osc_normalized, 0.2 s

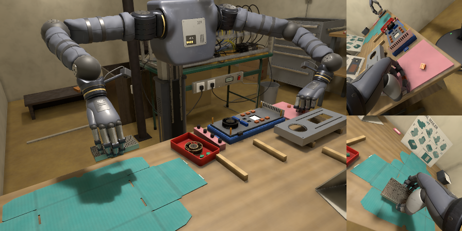R 467 -525 107, 0 1 -100, 100 -3 0, 52, tips 15 12 125, 21 79 125, 3 79 125, -12 79 122, -28 75 109. L 521 258 9, 0 0 -100, 6 100 0, 3, tips 18 -33 106, 18 -58 108, 7 -45 63, -10 -42 56, -22 -41 51. Base. Camera 1061 -686 468, -78 46 -43, 53 85 -4

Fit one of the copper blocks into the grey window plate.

[0.000, 0.000, 0.000, 0.000, 0.000, 0.000, 0.23, 0.000, 0.000, 0.000, 0.000, 0.000, 0.000, 0.000, 0.000, 0.000, 0.000, 0.000, 0.000, 0.000, 0.000, 0.000, 0.000, -0.002, 0.044, 0.000, 0.000, 0.000, 1.00, 0.000, 0.000, 0.000, 0.000, 0.000, 0.000, 0.000, 0.000, 0.000, 0.000, 0.000, 0.000, 0.000, 0.000, 0.000, 0.000, 0.000, 0.000]
